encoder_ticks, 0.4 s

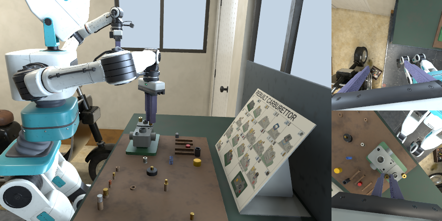R joints 105 32 -95 100 -77 91 -137, 447 -119 121, 0 0 -100, -41 91 0, 20. L joints 169 66 -136 98 -59 115 -153, 336 414 318, 0 0 -100, 0 -100 0, 128. Torso joints 299. Base. Camera 293 -1062 455, 21 93 -29, 98 -22 2
3241,2414,967,3187,1172,3078,491,20,3975,2795,498,3159,1378,3360,303,128,299,0,0,2048

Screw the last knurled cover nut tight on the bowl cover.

3241,2412,966,3188,1170,3078,378,20,3975,2795,498,3159,1378,3360,303,128,299,0,0,2048
